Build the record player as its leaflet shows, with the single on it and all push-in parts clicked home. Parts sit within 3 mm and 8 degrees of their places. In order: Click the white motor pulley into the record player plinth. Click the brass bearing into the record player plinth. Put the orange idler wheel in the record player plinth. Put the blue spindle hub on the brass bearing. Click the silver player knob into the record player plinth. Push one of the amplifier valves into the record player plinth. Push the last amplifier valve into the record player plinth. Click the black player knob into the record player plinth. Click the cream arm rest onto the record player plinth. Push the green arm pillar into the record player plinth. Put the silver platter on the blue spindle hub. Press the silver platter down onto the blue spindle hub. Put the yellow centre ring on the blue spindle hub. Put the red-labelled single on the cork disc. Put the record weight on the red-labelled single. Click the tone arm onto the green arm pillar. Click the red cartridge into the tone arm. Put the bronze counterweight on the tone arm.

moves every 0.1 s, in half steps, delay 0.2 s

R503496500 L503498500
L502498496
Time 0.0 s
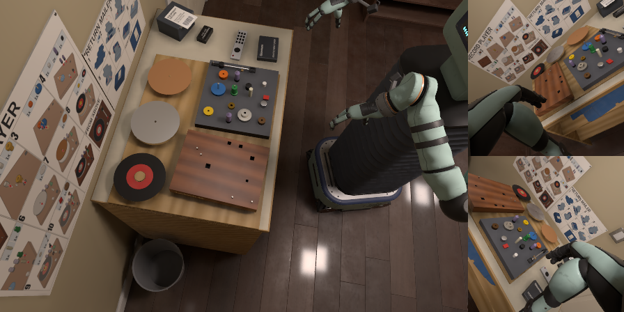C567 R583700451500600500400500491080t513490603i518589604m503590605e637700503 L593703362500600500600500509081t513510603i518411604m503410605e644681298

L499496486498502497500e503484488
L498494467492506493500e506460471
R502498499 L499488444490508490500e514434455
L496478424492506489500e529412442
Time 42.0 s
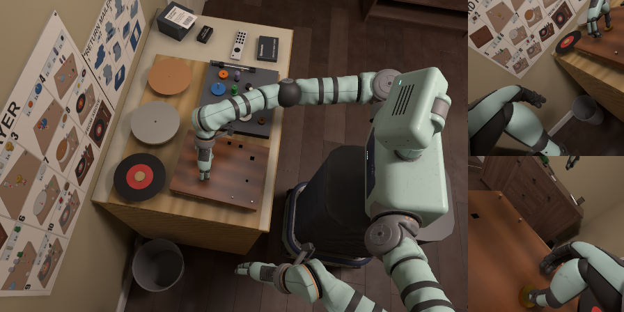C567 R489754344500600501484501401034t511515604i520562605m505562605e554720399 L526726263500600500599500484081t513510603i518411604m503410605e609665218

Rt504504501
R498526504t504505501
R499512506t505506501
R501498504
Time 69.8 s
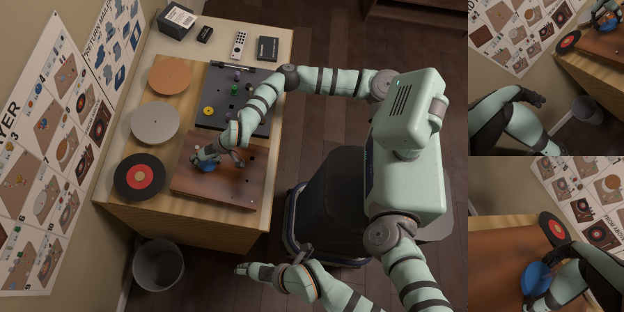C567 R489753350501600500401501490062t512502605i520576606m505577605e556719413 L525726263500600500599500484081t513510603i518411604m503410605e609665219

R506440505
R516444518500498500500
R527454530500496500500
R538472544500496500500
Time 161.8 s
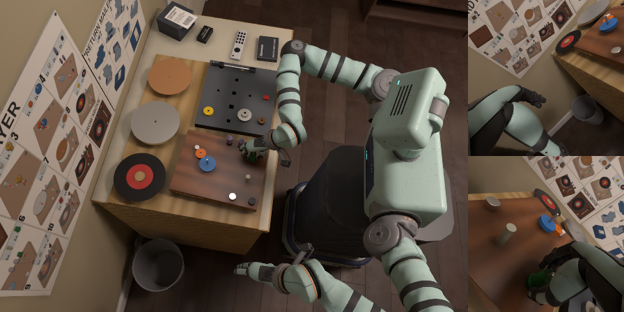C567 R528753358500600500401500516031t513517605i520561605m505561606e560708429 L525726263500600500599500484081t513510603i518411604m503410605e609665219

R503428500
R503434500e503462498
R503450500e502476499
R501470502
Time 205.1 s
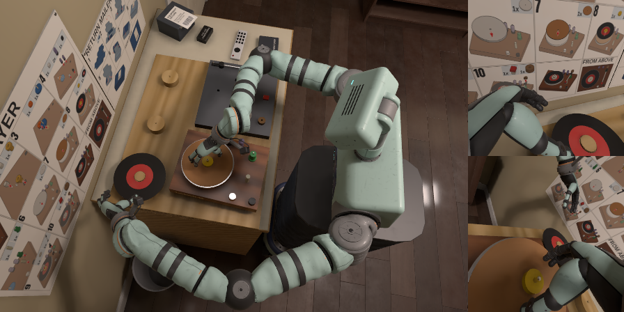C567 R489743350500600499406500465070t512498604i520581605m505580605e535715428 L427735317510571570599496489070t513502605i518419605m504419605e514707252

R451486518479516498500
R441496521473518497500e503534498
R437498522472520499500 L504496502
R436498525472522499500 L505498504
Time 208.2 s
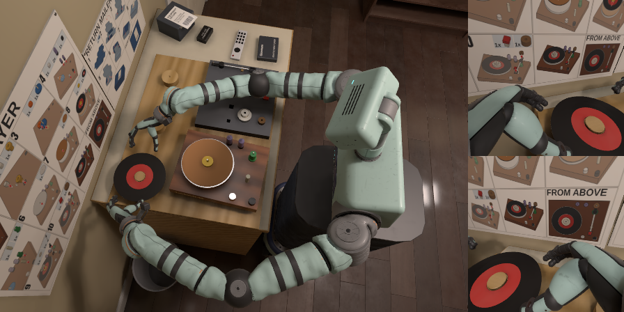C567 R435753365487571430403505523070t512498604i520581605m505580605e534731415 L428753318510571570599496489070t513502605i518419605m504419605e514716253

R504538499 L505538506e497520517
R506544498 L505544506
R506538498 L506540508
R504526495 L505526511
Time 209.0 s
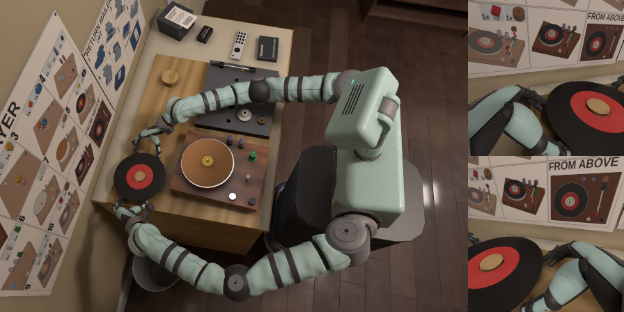C567 R436766363487571430403505523070t512498604i520581605m505580605e535736412 L428766321510571570599496489070t513502605i518419605m504419605e514723256

hold
hold
R504486499 L504486502
R503474498 L505474504
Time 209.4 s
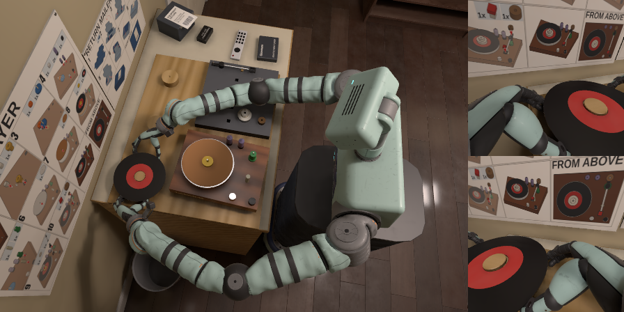C567 R435766362487571430403505523070t512498604i520581605m505580605e535736411 L429766322510571570599496489070t512502604i518419605m504419605e514723257

R504462499 L505460504t501500500
R507452500 L504450502
R506438501 L504436502
R506428501 L507426502
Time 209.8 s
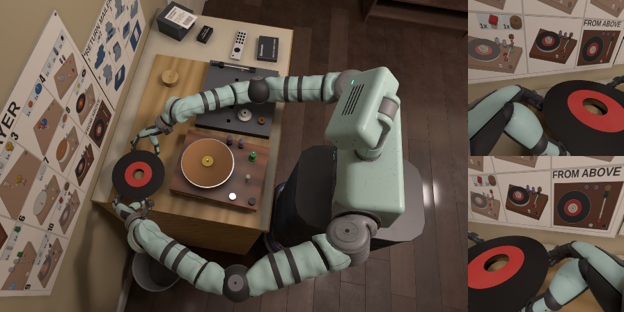C567 R435760362487570430403505523070t512498604i520581605m505580605e534735412 L429760322510571570599496489070t512502604i517419605m504419605e513720256

R513428501 L516428501
R524434502i499500500 L525436504e505458484
R539450506500498500500 L542448506500498500500
R554466510e517502547 L559464509
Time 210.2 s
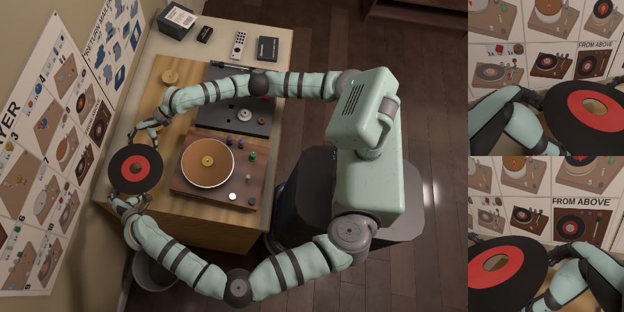C567 R437746362487571430403505523070t512498604i520581605m505580605e533729415 L430746322510571570599497490070t513502604i517419605m504419605e514712253

R565480511500496500500e524510557 L570480511500498500500
R574492513i501500500 L580490511500496500500
R583496511500496500500 L590496511500496500500
R589496514500494500500 L597496513500498500500
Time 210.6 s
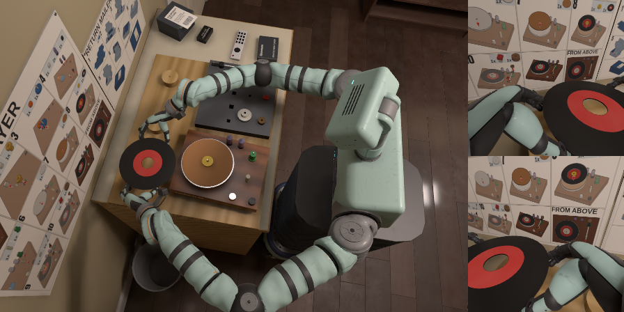C567 R449740364488571430402505522070t512498604i519581605m505580605e537730426 L443740324508571570600497492070t513502604i517419605m504419605e518702244

R592498514499494498500 L599496514499498498500
R591498513499494498500 L599498514499496498500
R591498513499494498500 L599498514
R588500512499494498500 L594498513500498500500
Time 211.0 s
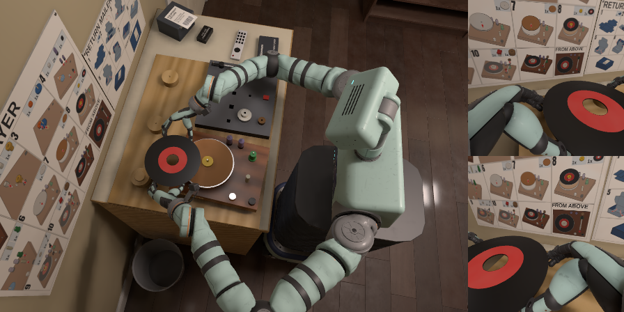C567 R468740367489571430402504519070t512498604i520581605m505580605e546734439 L463740327506571570600497495070t513502604i517419605m504419605e525695235

R577500510500494497500 L580500511500498500500
R562500509 L564500510500498500500
R546510506 L550508508
R534520505500496500500 L538520504
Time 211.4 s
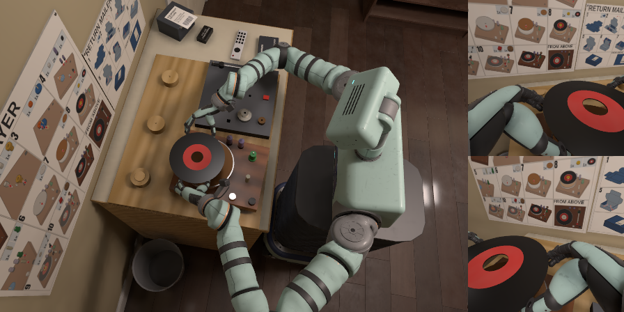C567 R485740369492571430401505516070t512498604i520581605m505580605e556735449 L482740329503571570600497498070t513502604i517419605m504419605e529696229

R521526502 L521526502
R508526501 L510526503
R503516500 L504516502500498500500
hold
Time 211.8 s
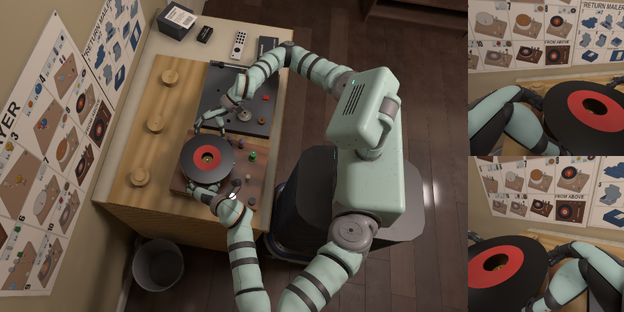C567 R491745370493571430401505514070t512498604i520581605m505580605e562737453 L488745330503571570600497498070t513502604i517419605m504419605e529699228

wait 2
L502498499
L502498499
R502498499
hold
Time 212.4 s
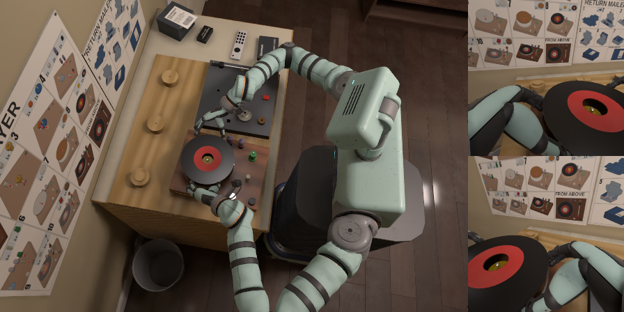C567 R491747370494571430401505514070t512498604i520581605m505580605e563738453 L488746330503571571600497499070t513502604i517419605m504419605e529701229

hold
R500500500 L503500498
R500504503 L502504496
R501506504 L501506494
R502506506 L501506494
R502504506 L502504496500498500500
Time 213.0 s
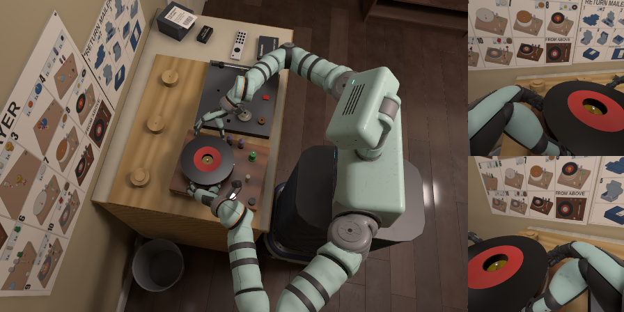C567 R491748371494571430401505514070t512498604i520581605m505580605e563739453 L489747330503571571600497499070t513502604i517419605m504419605e529701228

R503500508500498500500 L502502496
R503498510 L502500493
R504498512 L503498490e505490494
R503498508 L502498493
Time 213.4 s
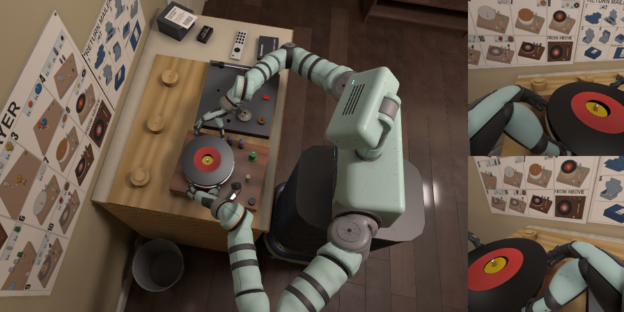C567 R491749372494571430401505513070t512498604i520581605m505580605e564739453 L488749329502571571600497500070t513502604i517419605m504419605e530702228

hold
hold
hold
hold
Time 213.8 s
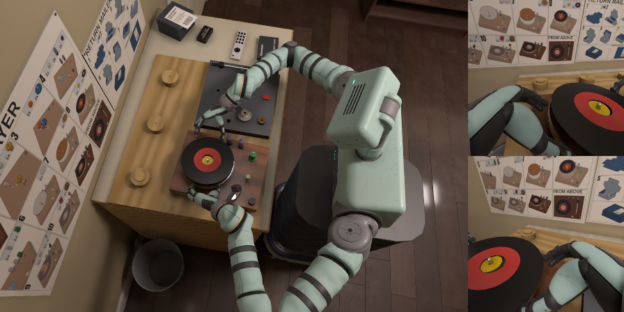C567 R491749374494571430401505513070t512498604i520581605m505580605e566739454 L488749328502571571600497500070t513502604i517419605m504419605e531701227

hold
L503496508
L502496513
R502496496
R502496493
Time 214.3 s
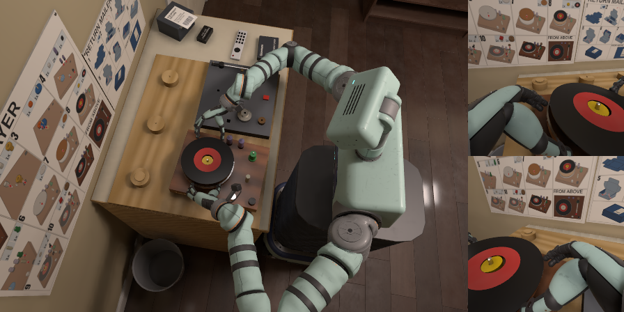C567 R491749374494571430401505513070t512498604i520581605m505580605e565739454 L488749329502571571600497500070t513502604i517419605m504419605e530701227

R502498493 L503496498
R504498495 L504498495
R504496502 L503498490
R503496508 L503496490
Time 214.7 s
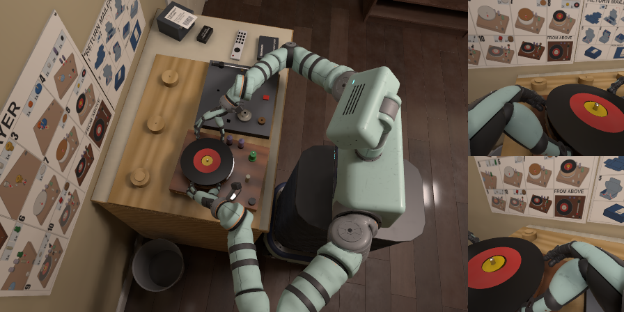C567 R491749372494571430401505513070t512498604i520581605m505580605e565739454 L488749329502571571600497500071t513502604i517419605m504419605e530701228

hold
R502498503 L502498499
hold
hold
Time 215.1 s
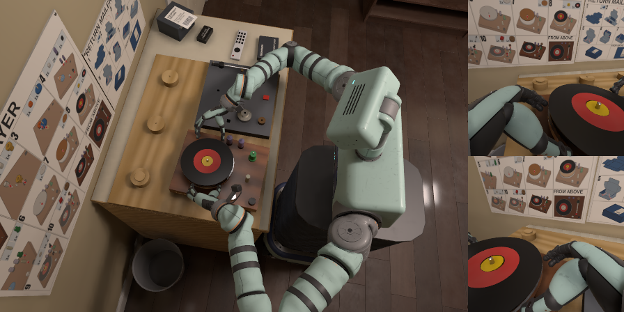C567 R491749373494571430401505513070t512498604i520581605m505580605e565739454 L489749328502571571600497500071t513502604i517419605m504419605e531701227

hold
hold
L502498499
hold
hold
L502496499
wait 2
R499496496 L502498506
R498496491 L503498510
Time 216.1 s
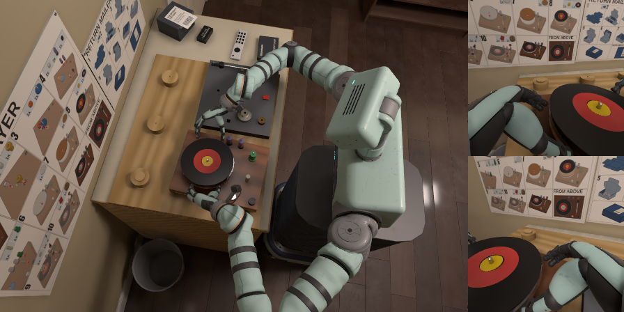C567 R491749374494571430401505513070t512498604i520581605m505580605e566739454 L488749327502571571600497500071t513502604i517419605m504419605e531701227

R501498492
R505498496 L506496501
R505496504 L505496496
R503496510 L502496493
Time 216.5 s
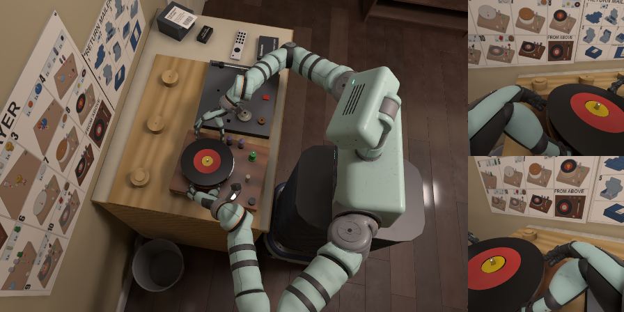C567 R491749372494571430401505513070t512498604i520581605m505580605e565739454 L488749329502571570600497500071t513502604i517419605m504419605e530701228

L501496494
hold
L502498499
hold
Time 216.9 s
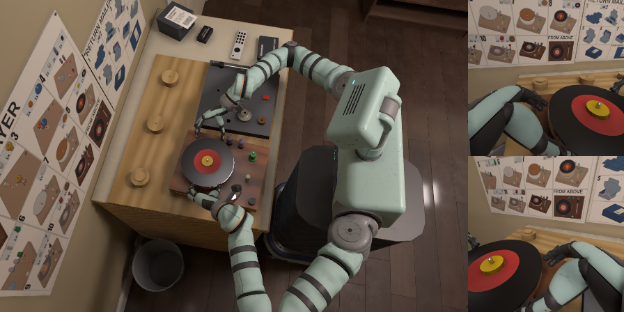C567 R491749374494571430401505513070t512498604i520581605m505580605e566739454 L489749328502571571600497500071t513502604i517419605m504419605e531701227

R503494500 L502496499
R503482500 L503484500
R503468500 L503468500
R503454500 L503452500
R502446499 L503446500
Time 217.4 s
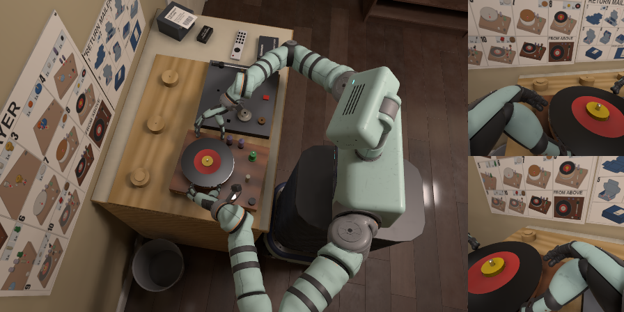C567 R491747374494571430401505513070t512498604i520581605m505580605e565738455 L488747327502571571600497500071t513502604i517419605m504419605e531700227

R502452499 L503452500
R503464500 L502464499
R501480502 L502480499
hold
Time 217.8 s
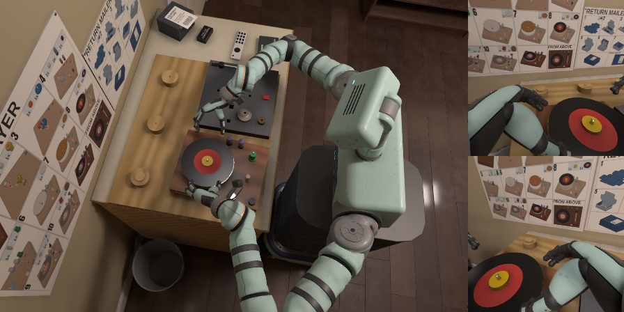C567 R491737374494571430401505513070t512498604i520581605m505580605e563732455 L489737327502571571600497500071t513502604i517419605m504419605e533695226

R502498499
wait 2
R503496500
B498497500
B491487501
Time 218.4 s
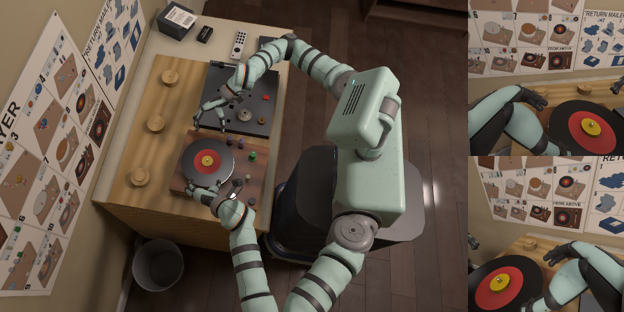C567 R491736374494571430401505513070t512498604i520581605m505580605e562730456 L489736327502571571600497500070t513502604i517419605m504419605e533693226

B483473501
B477463501
B473458501
L505496506 B474459501
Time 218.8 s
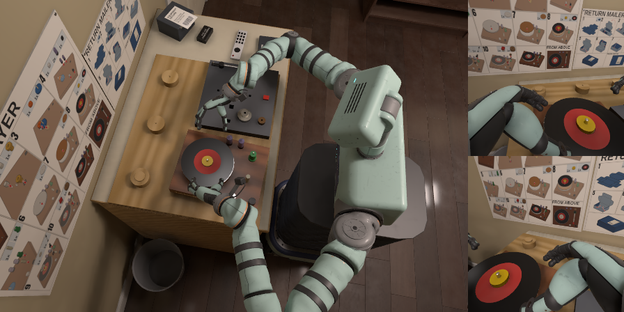C567 R495736377495571430401505513070t512498604i520581605m505580605e567730461 L492737331502570571600496500071t513502604i517419605m504419605e538693231

B479466501
B486478501
hold
hold
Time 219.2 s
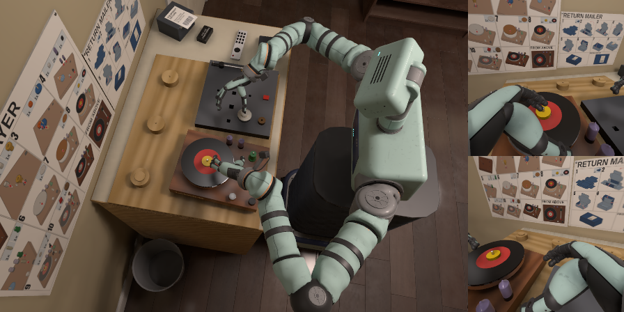C567 R510735395494570429401504513070t512498604i520581605m505580605e580730476 L508735348501571570600498500071t513502604i517419605m504419605e552694246

hold
hold
hold
hold
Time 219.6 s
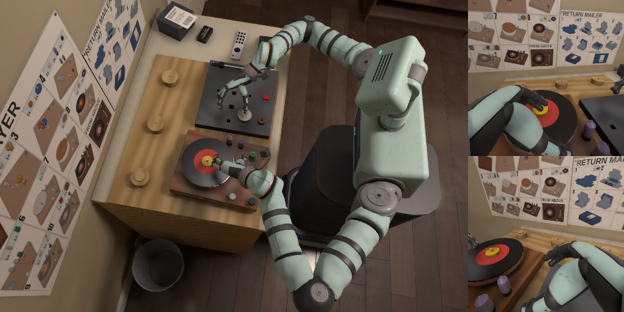C567 R510736394495571430401505512070t512498604i520581605m505580605e581730477 L508736348502571571600497501071t513502604i517419605m504419605e554694248

hold
hold
hold
hold
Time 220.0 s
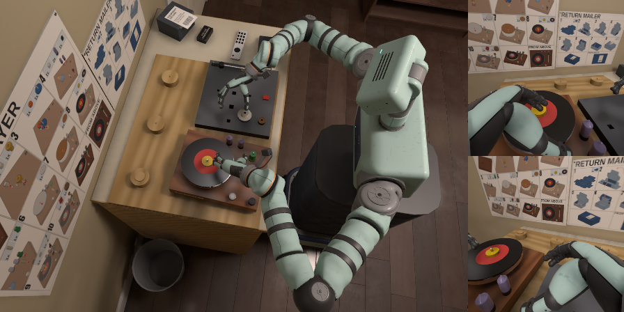C567 R511736395495571429401505513070t512498604i520581605m505580605e581730477 L509736349502571570600497500071t513502604i517419605m504419605e554694248

R506496501503498500500t500504500i500497500m500496500 L504492492497502502500t500496500i500504500m500503500
R507496502508498501500t500509500i500491500m500491500 L506488481492506503500t500491500i500509500m500509500
R511496505518496501500t500512500i500488500m500488500 L509490461485512503500t500488500i500512500m500512500
R515494504526492501500t500512500i500488500m500488500 L510492443479516505500t500488500i500512500m500512500
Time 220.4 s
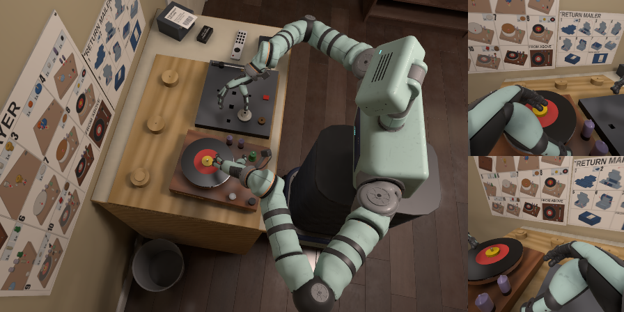C567 R511736395495571430401505512069t512498604i520580605m505580605e581730477 L508736348502572570600498500069t513502604i517420605m504420605e554693247

R518492504533490501500t500511500i500489500m500490500 L511492430476520508500t500496500i500503500m500501500
R519492506536490501500t501509500i499496500m500496500 L512492425473522507500t501483498i500510499m500505499
R519494506536490501500t500499500i500498500 L512492422472522509500t500498500i500503500m500503500
R519496506536488501500t500501500i500498500m500498500 L513492423470522510500t500492499i500507499m500505499
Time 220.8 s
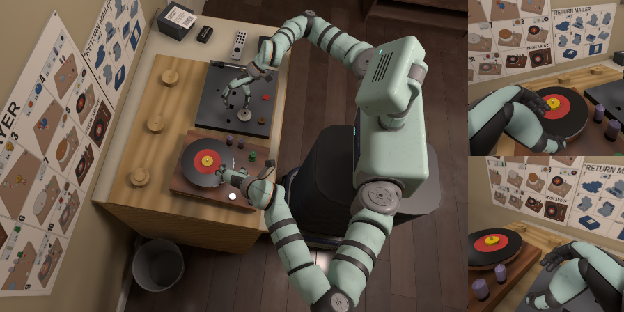C567 R514736397497583444400502508041t512512605i520566605m505566605e579723478 L510734336506581558599501488045t513489605i517433605m504432606e564689241

R520496507537488500500t501513497i499491498m500492498 L513492423470524510500t499504500i500498500m500502500
R520494507538490502500t500502500i500498500m500498500 L513492423469524508500t499503500
R521494505536490501500t501511498i500495499m500495499 L513492423470522507500
R521500505533490501500t499495501i501504501m500503501 L513494426472522509500
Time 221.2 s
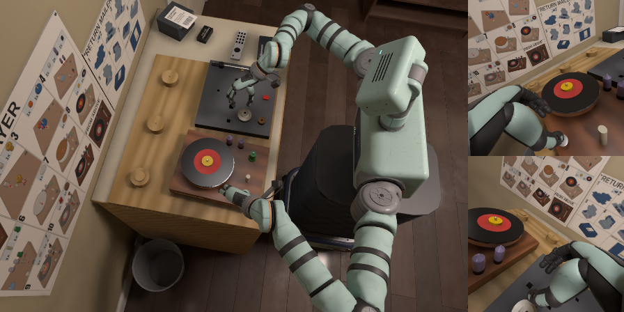C567 R518736399500595469400500499032t513517604i520562605m505562605e575715476 L513734318508592538596503471033t513482604i517438605m504435605e576686235

R516522505528490501500 L511494437476520508500
R512542503523492501500 L510494453479514505500
R508548504514496499500i500501500 L507496475488508504500
R504542502 L502496493
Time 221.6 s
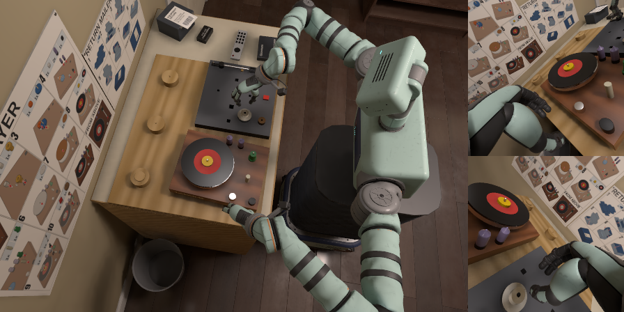C567 R522738401500600494400499492029t513519604i520561605m505561605e572710474 L515733302507598518590501456038t512486604i517435605m504436605e587685232

R503524500
hold
L503496500
hold
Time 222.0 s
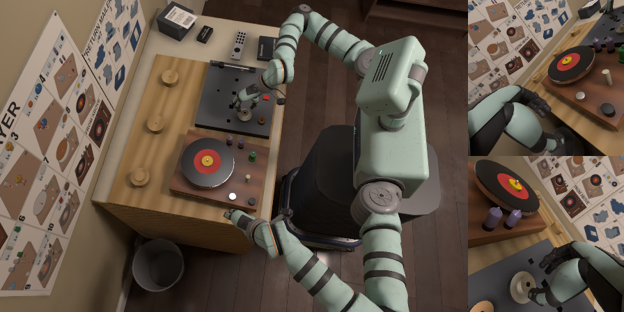C567 R522747401500600500401500490033t512517605i520562605m505562605e572714473 L516733298506599512588500453038t512486604i517435605m504436605e589684232

hold
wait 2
R502498503 L502498503
hold
hold
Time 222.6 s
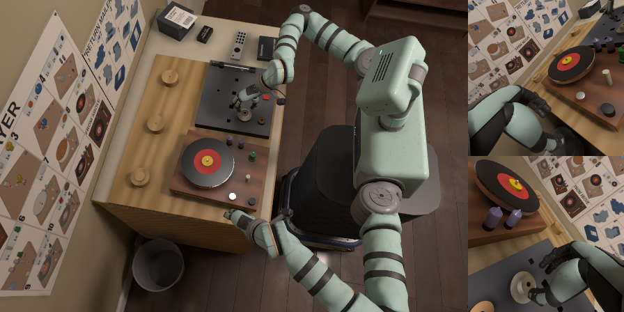C567 R522747401500600500401500490033t512517605i520562605m505562605e572714473 L516733298506599512588500453038t512486604i517435605m504436605e589684232

hold
R503510500
R501522502
R501530502 L501496502
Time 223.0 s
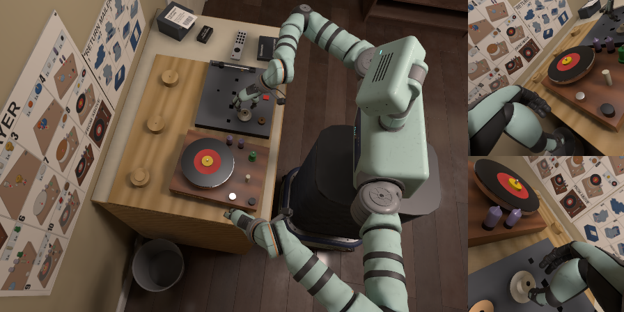C567 R522748402500600500401500490033t512517605i520562605m505562605e572714474 L516733298506599512588500453038t512486604i517435605m504436605e589684232

R501532502500500503500e504534495
R503528500
R503522500
R503510500
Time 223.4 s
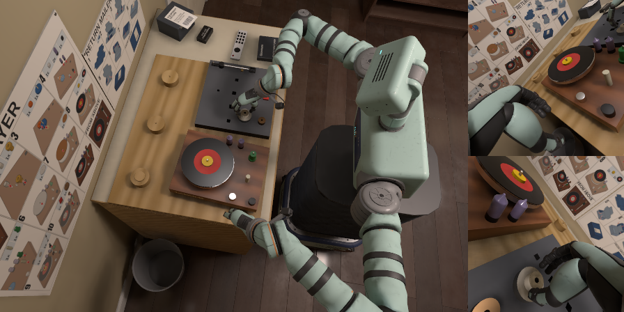C567 R522755402500600500401500490033t512517605i520562605m505562605e573720474 L516733298506599512588500453038t512486604i517435605m504436605e588684232

hold
hold
Rt500506500i500495500m500495500
hold
Ri500495500
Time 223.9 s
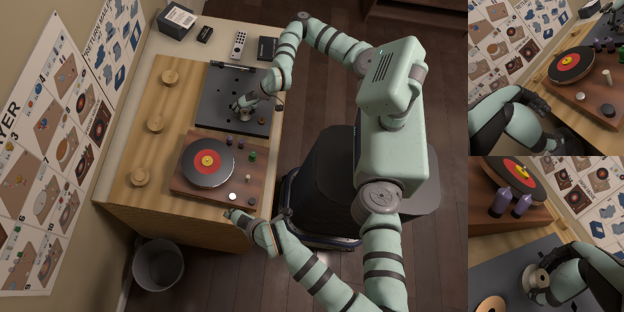C567 R522757402499600500401499490033t512517605i520562605m505562605e573722474 L516733298506599512588500453038t512486604i517435605m504436605e588684232

Rt500505500i500495500m500495500
Rt500499500i500495500
Rt500499500i499500500m500495500
Rt501505498i499498499m500499499
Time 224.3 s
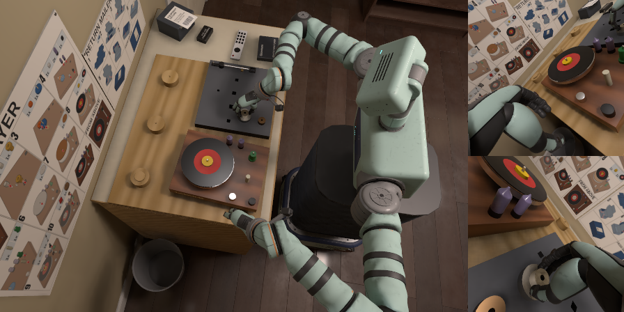C567 R522757402499600500401499490022t512521605i520557606m505557605e574722474 L516733298506599512588500453038t512486604i517435605m504436605e588684232

R503498500t501513497i499496499m500498499
Rt501515496i500494498m500497498
Rt501512497
R502486499i499493498m500496498
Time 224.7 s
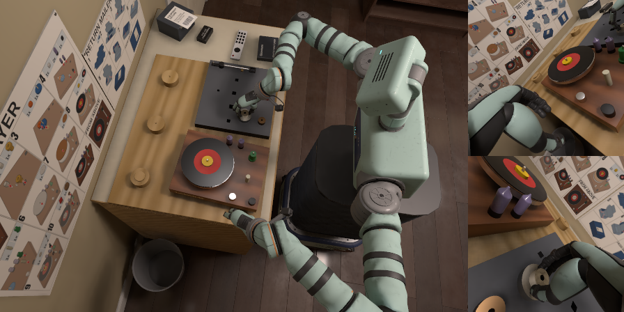C567 R522757402499600500401499490021t512522604i520556605m505556605e574722474 L516733298506599512588500453038t512486604i517435605m504436605e588684232

R502468499
R501446502t502511497
R501424502
R500418497t502513496i499492498m500495498
